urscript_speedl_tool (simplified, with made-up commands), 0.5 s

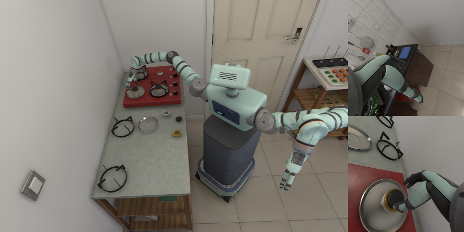R -416 984 1250, 0 100 0, -70 0 -72, 55, tips 13 5 105, 20 73 106, 5 72 105. L 345 733 345, 0 100 0, 49 0 87, 81, tips 13 10 103, 18 -89 104, 3 -90 105. Base. Camera 1118, -7 73 68, 100 9 0

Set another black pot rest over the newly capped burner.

right: speedl(in_tool([0.079, 0.174, -0.002, 0.00, 0.00, 0.00]), a=5)
right: rq_move(175)
right: set_thumb([0.000, 0.016, 0.000])
right: set_index([0.000, -0.023, 0.000])
right: set_middle([0.000, -0.021, 0.000])
left: speedl(in_tool([0.000, 0.000, 0.000, 0.00, 0.00, 0.00]), a=5)
left: rq_move(0)
left: set_thumb([0.000, 0.000, 0.000])
left: set_index([0.000, 0.000, 0.000])
left: set_middle([0.000, 0.000, 0.000])
set_base([0.000, 0.000, 0.000])
